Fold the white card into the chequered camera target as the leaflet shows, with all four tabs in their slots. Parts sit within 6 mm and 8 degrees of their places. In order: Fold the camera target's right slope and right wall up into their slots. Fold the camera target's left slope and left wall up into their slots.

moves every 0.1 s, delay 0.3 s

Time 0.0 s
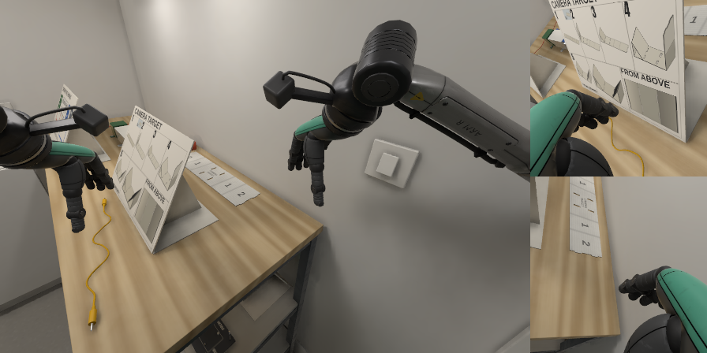C531 R525552333500600500479500598096t515488623i521606624m504606625r487607622l472604602e606540290 L432563326500600500521500402096t515512623i521394624m504394625r487393622l472396602e392562246

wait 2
B501501501
B502502502
B503504504
B504505505
B505506506
B505506506
B506507507
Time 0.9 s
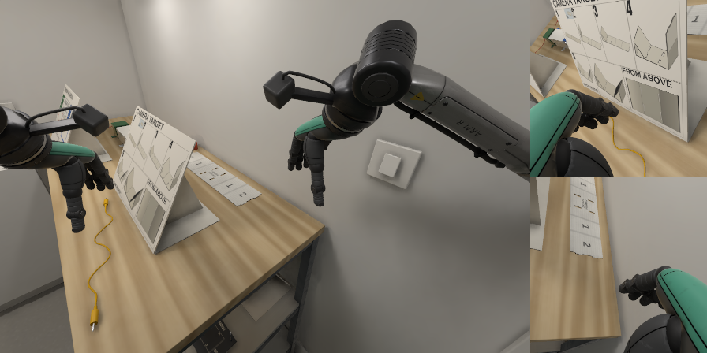C531 R525552333499600500479500598096t515488623i521606624m504606625r487607622l472604602e606540290 L432563326500600500521500402096t515512623i521394624m504394625r487393622l472396602e392562246

B506507508
B507508509
B507509509
B508509509
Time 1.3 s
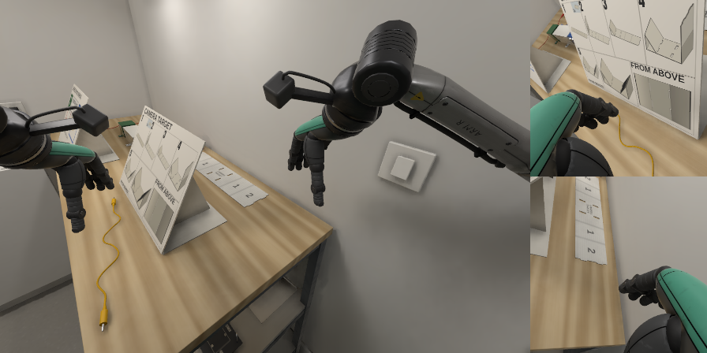C531 R525552333500600500479500598096t515488623i521606624m504606625r487607622l472604602e606540290 L432563326500600500521500402096t515512623i521394624m504394625r487393622l472396602e392562246

B507508509
B507508509
B506508508
B506508508
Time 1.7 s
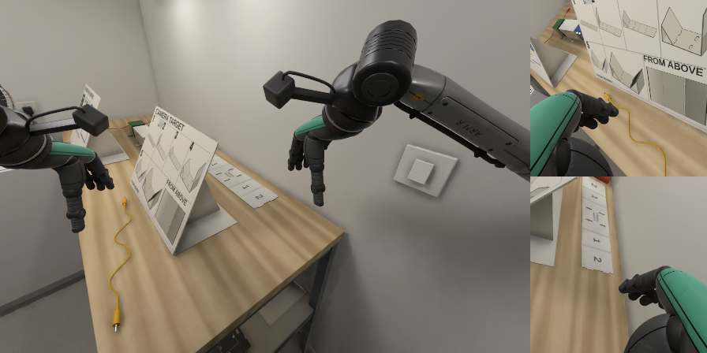C531 R525552332500600500479500598096t515488623i521606624m504606625r487607622l472604602e606540290 L432563326500600500521500402096t515512623i521394624m504394625r487393622l472396602e392562246

B506507507
B505506506
B504505505
B503504504
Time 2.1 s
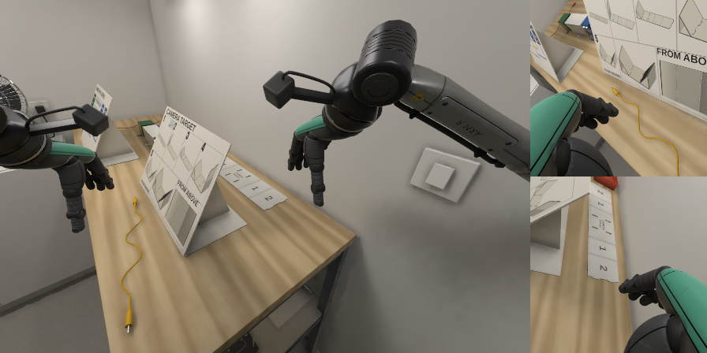C531 R525552332500600500479500598096t515488623i521606624m504606625r487607622l472604602e606540290 L432563326500600500521500402096t515512623i521394624m504394625r487393622l472396602e392562246

B503503503
hold
hold
hold
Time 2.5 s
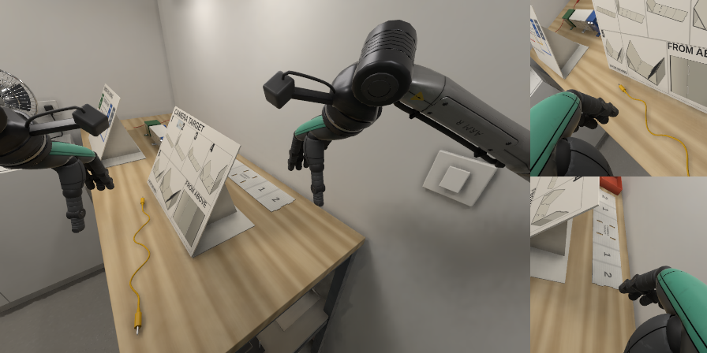C531 R525552332500600500479500598096t515488623i521606624m504606625r487607622l472604602e606540290 L432563326500600500521500402096t515512623i521394624m504394625r487393622l472396602e392562246

hold
hold
hold
hold
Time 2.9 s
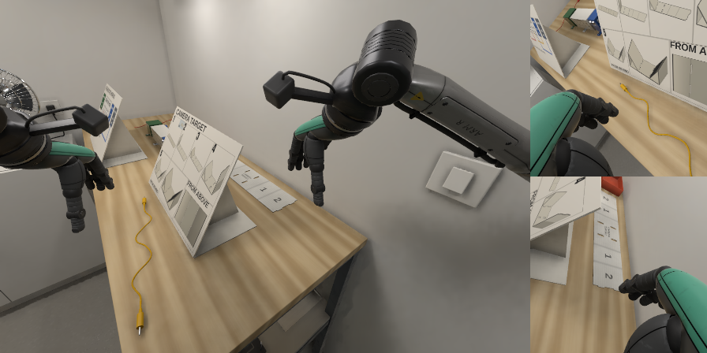C531 R525552332500600500479500598096t515488623i521606624m504606625r487607622l472604602e606540290 L432563326500600500521500402096t515512623i521394624m504394625r487393622l472396602e392562246

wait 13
Li498500500m500512501r500507501l500501501
Li496500500m500543488r500533498l502518507
Li495500500m501558464r502561474l505549500
Lm502542455r502553453l507562474
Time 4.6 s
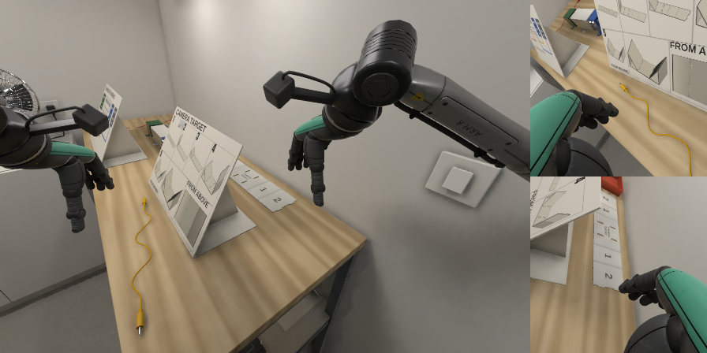C531 R525552332500600500479500598096t515488623i521606624m504606625r487607622l472604602e606540290 L432563326500600500521500402096t515512623i521394624m504394625r487393622l472396602e392562246

Li498500500m502518467r504528453l505541452
Lm501504487r502506474l503514463
Lm500501493r500501492l500498483
Lr500499495l500499494
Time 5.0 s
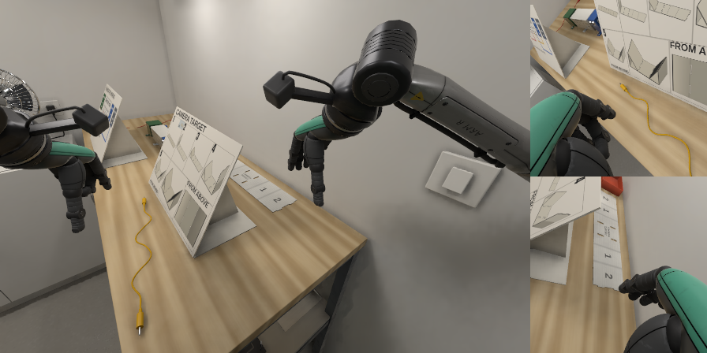C531 R525552332500600500479500598096t515488623i521606624m504606625r487607622l472604602e606540290 L432563326500600500522500402073t515512623i516396624m505453592r489455595l476448600e392562246

Rm500499500 Lm500500497
Ri498500500m500488501r500494501l500499500 Lr500500497
Ri496500500m500457488r500467498l502482507
Ri495500500m502443464r502439474l505451500
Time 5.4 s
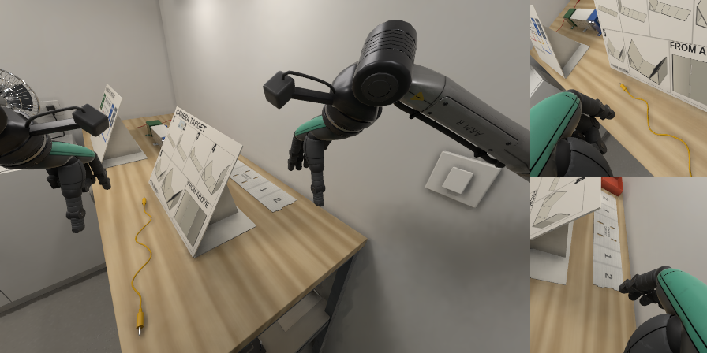C531 R525552332500600500479500598096t515488623i521606624m504606625r487607622l472604602e606540290 L432563326500600500521500402072t515512623i515394624m506456575r490460568l478461561e392562246

Rm502458455r502447453l507438474
Ri498500500m502482467r504472453l505458452
Rl503486463
Rm500498493r500499492l500502484
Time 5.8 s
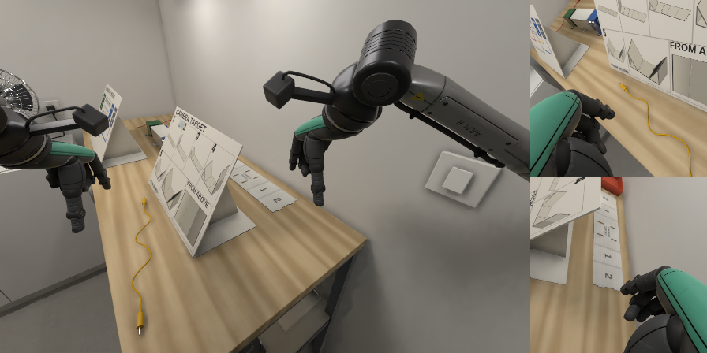C531 R525552332500600500479500598080t515488623i517606624m504561611r486567616l473580609e606540290 L432563326500600500521500402072t515512623i515394624m506456575r490460566l478461559e392562246

Rm500500496r500500498l500501496
R501503503t500505501i500495501r500501496l501501496
R502510511t500510502i500490502
R504519521500499501500t500512501i500488501
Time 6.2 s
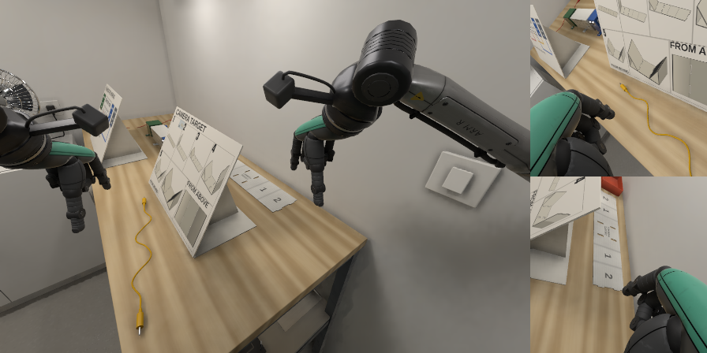C531 R525552332500600500479500598071t515488623i515605624m506543577r490539570l478538563e606540290 L432563326500600500521500402072t515512623i515394624m506456575r490460566l478461559e392562246

R506528530500498501500t500513500i500487500
R507533535500498501500t500510500i500491500
R507535537500498501500t500504500
R507535537t500502500i500498500
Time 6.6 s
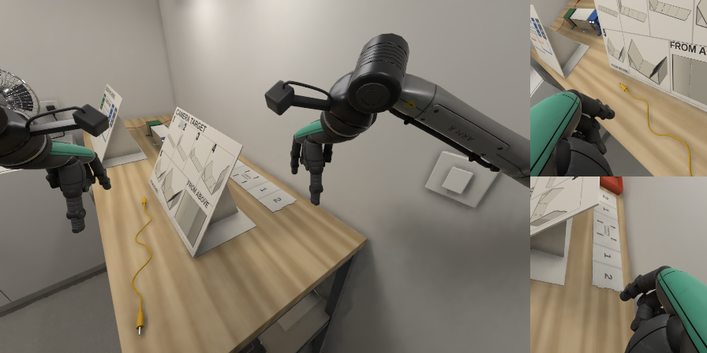C531 R526556337499600500478500598057t515497625i515595626m506543575r490540566l479539559e607542290 L432563326500600500521500402072t515512623i515394624m506456575r490460566l478461559e392562246

R506535537500498501500t500507500i500492500m500500498r500500498l500500499
R505534538t500499500i499500500m500500499r500500499l500499500
R501532540501498501500t499500500r500500501l500500501
R497530541t500498500i500504500m500500501r500500501l500500501
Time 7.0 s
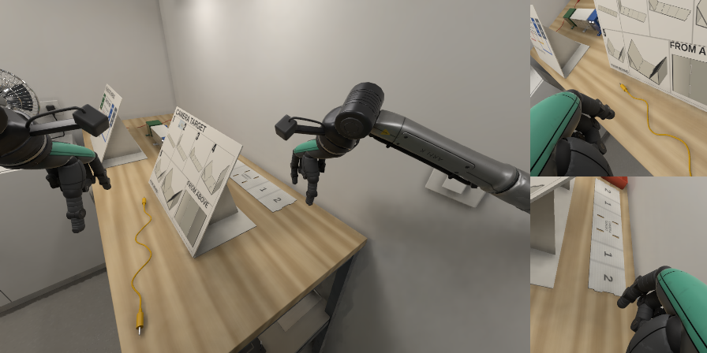C531 R529570351498600499476501597044t515506625i515586626m506543575r490540566l479539559e607547289 L432563326500600500521500402072t515512623i515394624m506456575r490460566l478461559e392562246

R492528542501499501500
R488526543501499501500
R486524543501498501500
R486524543
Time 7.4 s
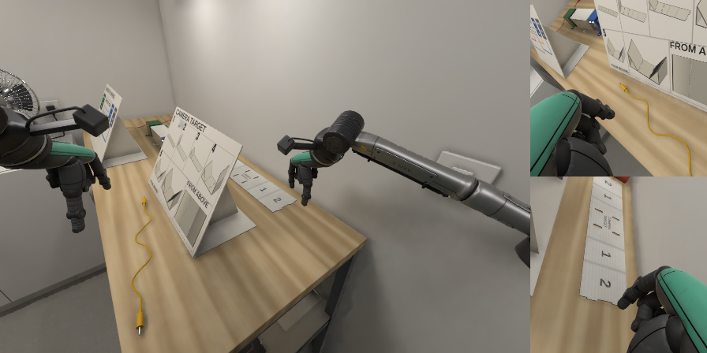C531 R529583367497600498473501596042t515508625i515586626m506543574r490540566l479539560e602552292 L432563326500600500521500402072t515512623i515394624m506456575r490460566l478461559e392562246

R486524543501499501500
R485526540
R485527534
R486526527
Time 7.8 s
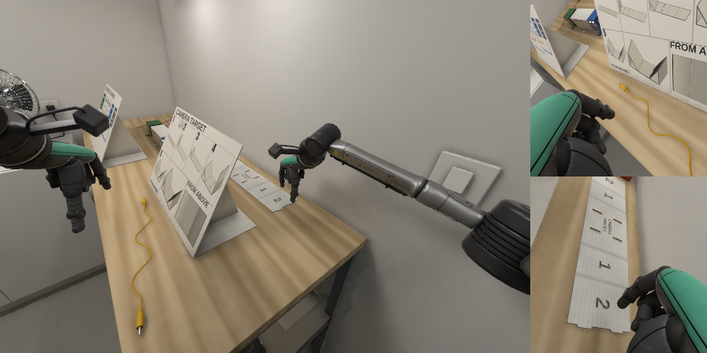C531 R525593384496600498471501596042t515507625i515586626m506544574r490540566l479539560e590555299 L432563326500600500522500402072t515512623i515394624m506456575r490460566l478461559e392562246

R489522519
R493515511
R497507504
hold
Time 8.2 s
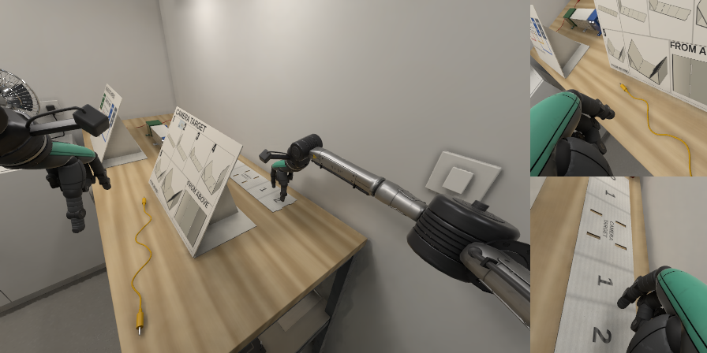C531 R519604398496600497470501595042t515507625i515586626m506544574r490540566l479539560e573557304 L432563326500600500522500402072t515512623i515394624m506456575r490460566l478461559e392562246

hold
R500500500500499500500
hold
R500504500
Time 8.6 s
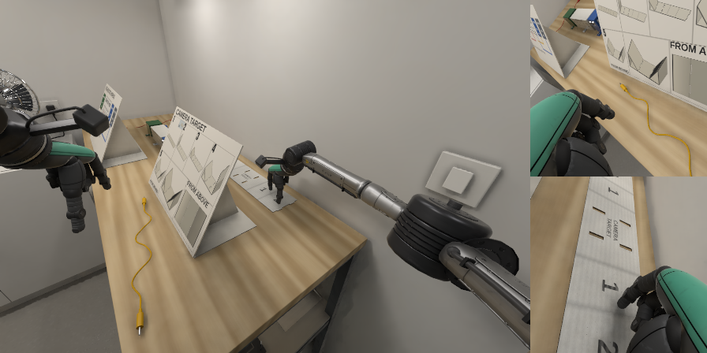C531 R518608401496600498470500596042t515507625i515586626m506544574r490540566l479539560e568558305 L432563326500600500521500402072t515512623i515394624m506456575r490460566l478461559e392562246

R502513500
R503518500
R502516499
R502515499
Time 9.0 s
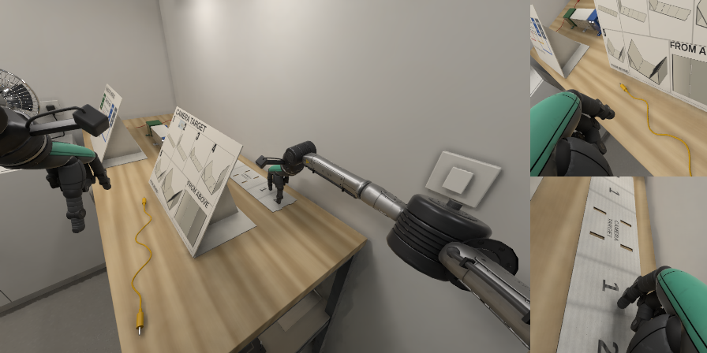C531 R518609401496600498470500595042t515507625i515586626m506544574r490540566l479539560e568558305 L432563326500600500521500402072t515512623i515394624m506456575r490460566l478461559e392562246

R502512500
R504511497500501500500i500499500
R509510489
R514510478500502500500t500499500
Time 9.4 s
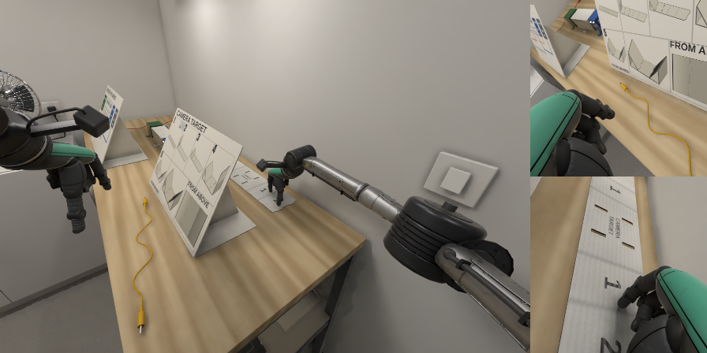C530 R518611402495600499470500595042t515508624i515587625m506544574r490540566l479539560e567559306 L432563326500600501521501402072t515512623i515394624m506456575r490460566l478461559e392562247

R520509468500503500500
R524509462500503500500t499491500
R525508459499503500500t499489500 L501499500
R522508459499503500500t498490500
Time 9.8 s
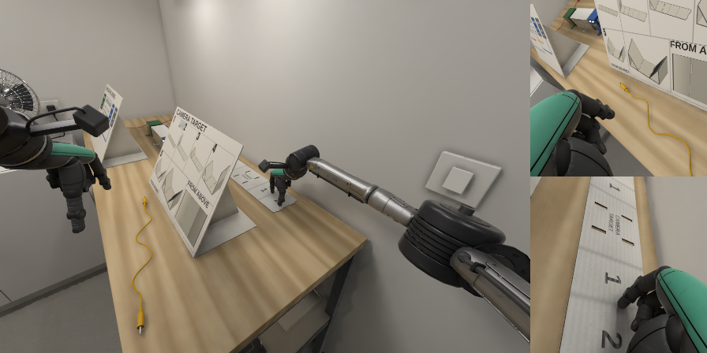C531 R520610398495600499471500596035t516515624i515586625m506544574r490540566l479539560e575560303 L432563326500600500521500402072t515512623i515394624m506456575r490460566l478461559e392562247

R520507459498504499500t499496500
R518507457498504499500t500501500i500494500
R516507456497505499500t501503500i501492501
R514507455497506499500i501491501
